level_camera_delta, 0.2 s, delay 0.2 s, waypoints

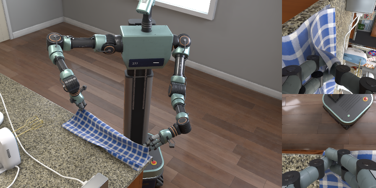R -305 1062 1390, 9 93 35, 85 12 -52, 0, tips 0 -4 145, 12 3 147, -12 8 147. L 89 1093 1110, -86 34 -39, -27 -94 -23, 0, tips 0 6 146, 12 -5 149, -12 2 146. Camera 2061, 3 56 83, 100 -6 0

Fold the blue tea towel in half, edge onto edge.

R500498499500500500501t500505497i500495498m500493497 L500499498501500502501t500487494i500515494m500507496
